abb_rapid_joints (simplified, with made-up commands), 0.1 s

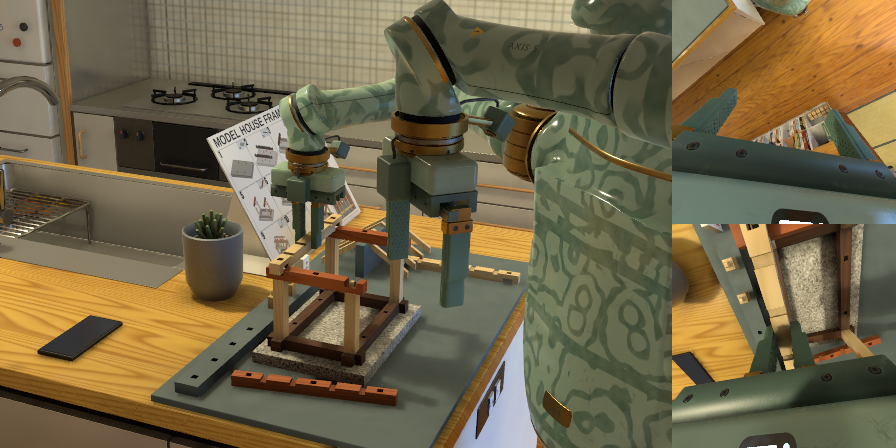R joints 97 97 -92 117 127 -112 11, 311 -487 179, -1 -1 -100, -72 70 0, 18. L joints 137 29 -107 100 163 -109 100, 399 117 379, 0 0 -100, 0 100 0, 110. Torso joints 425. Base. Camera 771 872 732, -33 -88 -34, -94 35 1
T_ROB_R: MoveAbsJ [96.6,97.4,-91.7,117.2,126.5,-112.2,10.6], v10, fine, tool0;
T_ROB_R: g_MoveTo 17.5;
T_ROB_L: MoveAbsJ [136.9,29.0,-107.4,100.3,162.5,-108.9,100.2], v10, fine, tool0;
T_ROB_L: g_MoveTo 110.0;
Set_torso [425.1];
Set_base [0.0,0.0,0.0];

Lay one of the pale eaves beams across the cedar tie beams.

T_ROB_R: MoveAbsJ [96.0,97.4,-92.6,117.1,124.8,-110.0,9.4], v40, fine, tool0;
T_ROB_R: g_MoveTo 0.5;
T_ROB_L: MoveAbsJ [136.9,29.0,-107.4,100.2,162.5,-108.9,100.2], v10, fine, tool0;
Set_base [0.2,0.0,0.0];
